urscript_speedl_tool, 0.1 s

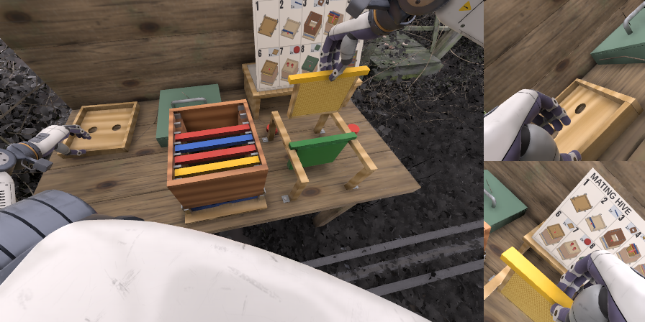R 223 262 441, 0 100 0, -32 0 95, 15, tips 16 31 124, 21 62 125, 4 60 125, -12 57 121, -28 59 109. L -561 505 402, 7 91 42, -15 43 -89, 37, tips 15 -21 125, 21 -72 125, 4 -73 125, -12 -73 122, -28 -75 110. Base. Head 19 57. Camera 572, 0 84 55, 100 0 0

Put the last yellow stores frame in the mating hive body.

speedl(in_tool([0.179, 0.023, -0.120, 0.00, 0.00, 0.00]), a=5) # right
rq_move(254) # right
set_thumb([0.000, 0.000, 0.000]) # right
set_index([0.000, 0.000, 0.000]) # right
set_middle([0.000, 0.000, 0.000]) # right
set_ring([0.000, 0.000, 0.000]) # right
set_little([0.000, 0.000, 0.000]) # right
speedl(in_tool([0.000, 0.000, 0.000, 0.00, 0.00, 0.00]), a=5) # left
rq_move(157) # left
set_thumb([0.000, 0.000, 0.000]) # left
set_index([0.000, 0.000, 0.000]) # left
set_middle([0.000, 0.000, 0.000]) # left
set_ring([0.000, 0.000, 0.000]) # left
set_little([0.000, 0.000, 0.000]) # left
set_base([0.000, 0.000, 0.00])
set_head([0.00, 0.00])
